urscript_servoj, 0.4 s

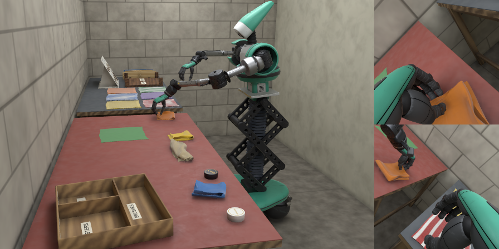R joints 109 110 -106 131 88 -44 -1, 403 -339 206, 15 11 -98, 91 37 18, 40, tips 15 19 124, 21 75 125, 4 74 125, -12 75 122, -27 77 110. L joints 73 5 -85 57 36 -56 59, 636 -45 32, 4 0 -100, -99 11 -4, 12, tips 16 -33 124, 21 -61 125, 4 -61 125, -13 -60 122, -28 -62 110. Torso joints 279. Base. Camera 842 2333 641, -16 -95 -28, -99 16 0
servoj([1.9049, 1.9112, -1.8470, 2.2779, 1.5433, -0.7641, -0.0233]) # right
rq_move(149) # right
set_thumb([0.015, 0.019, 0.124]) # right
set_index([0.021, 0.075, 0.125]) # right
set_middle([0.004, 0.074, 0.125]) # right
set_ring([-0.012, 0.075, 0.122]) # right
set_little([-0.027, 0.077, 0.110]) # right
servoj([1.2681, 0.0933, -1.4875, 0.9939, 0.6263, -0.9701, 1.0320]) # left
rq_move(223) # left
set_thumb([0.016, -0.033, 0.124]) # left
set_index([0.021, -0.061, 0.125]) # left
set_middle([0.004, -0.061, 0.125]) # left
set_ring([-0.013, -0.060, 0.122]) # left
set_little([-0.028, -0.062, 0.110]) # left
set_torso([0.279])
set_base([0.000, 0.000, 0.0000])

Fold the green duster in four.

set_thumb([0.015, 0.020, 0.124]) # right
set_ring([-0.012, 0.074, 0.122]) # right
set_little([-0.027, 0.078, 0.110]) # right
servoj([1.2565, 0.1081, -1.4991, 1.0218, 0.5458, -0.9374, 1.0985]) # left
rq_move(187) # left
set_thumb([0.015, -0.025, 0.124]) # left
set_index([0.021, -0.069, 0.125]) # left
set_middle([0.004, -0.068, 0.125]) # left
set_ring([-0.013, -0.069, 0.122]) # left
set_little([-0.027, -0.070, 0.110]) # left
set_base([0.000, 0.000, 0.0001])
